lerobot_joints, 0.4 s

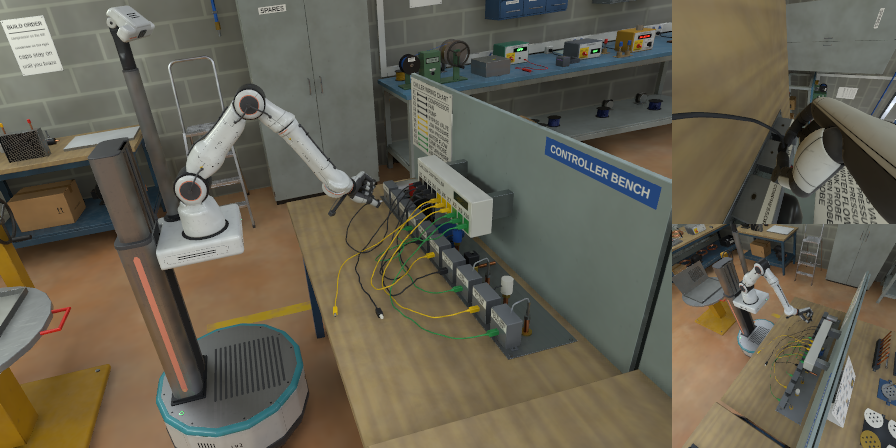R joints 6 38 111 -58 -52 -17, 743 79 81, 79 0 -61, 0 100 0, 3, tips 25 49 154, 26 82 156, 9 64 88, -14 61 78, -31 60 71. Torso joints 546. Base. Camera 284 -1569 912, 14 87 -47, 97 -22 -11
{"j1.pos": 6.2, "j2.pos": 38.1, "j3.pos": 110.7, "j4.pos": -57.5, "j5.pos": -52.1, "j6.pos": -17.2, "grip.pos": 2, "thumb_x.pos": 24.7, "thumb_y.pos": 49.3, "thumb_z.pos": 153.7, "index_x.pos": 25.9, "index_y.pos": 82.2, "index_z.pos": 156.2, "middle_x.pos": 9.4, "middle_y.pos": 64.2, "middle_z.pos": 88.5, "ring_x.pos": -14.0, "ring_y.pos": 61.4, "ring_z.pos": 78.4, "little_x.pos": -31.5, "little_y.pos": 60.1, "little_z.pos": 71.2, "t1.pos": 546.4, "forward.pos": 0.0, "left.pos": 0.0, "turn_left.pos": 0.0}

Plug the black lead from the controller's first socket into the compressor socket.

{"j1.pos": 10.0, "j2.pos": 44.0, "j3.pos": 104.7, "j4.pos": -60.6, "j5.pos": -54.3, "j6.pos": -15.7, "grip.pos": 0, "thumb_x.pos": 26.2, "thumb_y.pos": 56.8, "thumb_z.pos": 150.7, "index_x.pos": 27.5, "index_y.pos": 73.5, "index_z.pos": 151.4, "middle_x.pos": 9.4, "middle_y.pos": 64.2, "middle_z.pos": 88.6, "ring_x.pos": -14.3, "ring_y.pos": 62.4, "ring_z.pos": 77.3, "little_x.pos": -30.9, "little_y.pos": 60.1, "little_z.pos": 71.2, "t1.pos": 546.4, "forward.pos": 0.0, "left.pos": 0.0, "turn_left.pos": 0.0}
